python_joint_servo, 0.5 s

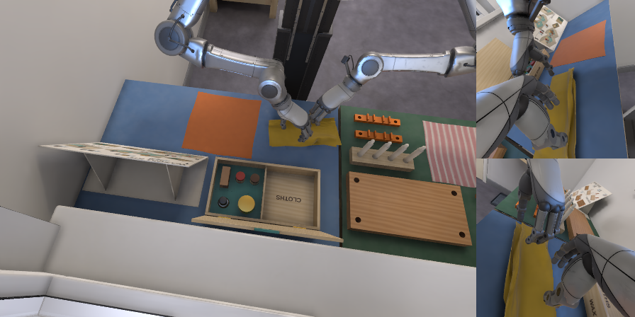R joints 30 39 -78 120 23 -49 20, 404 -9 65, 2 1 -100, 33 94 2, 56, tips 13 15 134, 25 86 136, 6 87 135, -12 87 131. L joints 27 52 -96 130 -13 -53 62, 321 89 66, 2 0 -100, -64 77 -2, 56, tips 13 -15 134, 25 -87 135, 7 -87 135, -11 -87 131. Torso joints 882. Base. Camera 941 -139 926, -41 -6 -91, -15 99 1
right.servo_j([0.522, 0.680, -1.364, 2.094, 0.404, -0.861, 0.343])
right.gripper.move(0.056)
right.move_thumb(0.013, 0.015, 0.134)
right.move_index(0.025, 0.086, 0.136)
right.move_middle(0.006, 0.087, 0.135)
right.move_ring(-0.012, 0.087, 0.131)
left.servo_j([0.477, 0.904, -1.679, 2.264, -0.229, -0.932, 1.085])
left.gripper.move(0.056)
left.move_thumb(0.013, -0.015, 0.134)
left.move_index(0.025, -0.087, 0.135)
left.move_middle(0.007, -0.087, 0.135)
left.move_ring(-0.011, -0.087, 0.131)
torso.move(0.882)
base.move(0.000, 0.000, 0.000)

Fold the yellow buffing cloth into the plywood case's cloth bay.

right.servo_j([0.781, 0.620, -1.527, 1.988, 0.765, -0.727, 0.032])
right.move_thumb(0.012, 0.015, 0.134)
right.move_ring(-0.012, 0.086, 0.131)
left.servo_j([0.703, 0.846, -1.810, 2.197, -0.015, -0.724, 0.863])
left.move_thumb(0.013, -0.014, 0.134)
